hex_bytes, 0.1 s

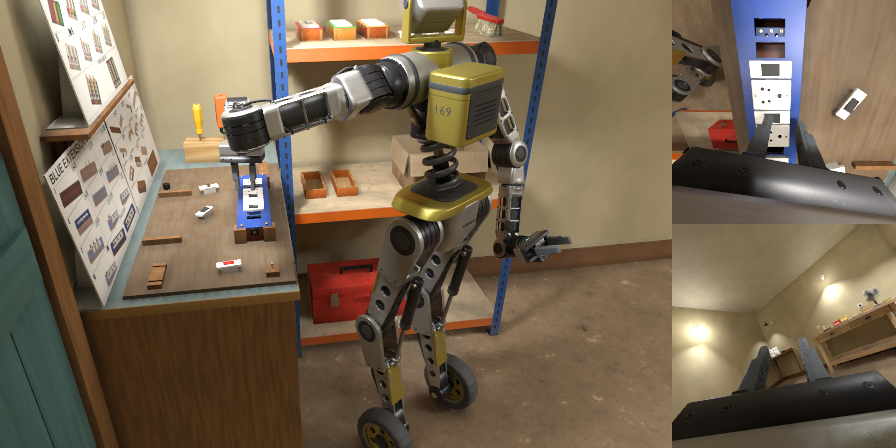R 610 723 1231, 43 -49 -76, -78 22 -59, 40. L -250 571 1300, 0 100 0, -100 0 6, 32. Base. Camera 1504, 0 47 88, 100 1 0

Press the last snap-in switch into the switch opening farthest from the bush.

800800800800800800A2883886180E7FD8019DE591800800800
